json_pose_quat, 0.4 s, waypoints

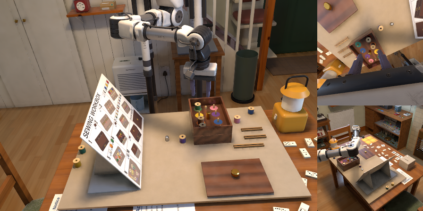R 739 84 259, -9 3 -100, -31 -95 0, 44. Base. Camera 1589 -32 789, -83 -5 -56, 1 100 -9
{"arm": {"position": [0.739, 0.084, 0.259], "rotation": [0.008, -0.986, 0.158, 0.047], "gripper": 0.044}, "base": [0.000, 0.000, 0.000]}

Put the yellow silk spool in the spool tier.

{"arm": {"position": [0.740, 0.054, 0.339], "rotation": [0.010, -0.967, 0.252, 0.041]}}
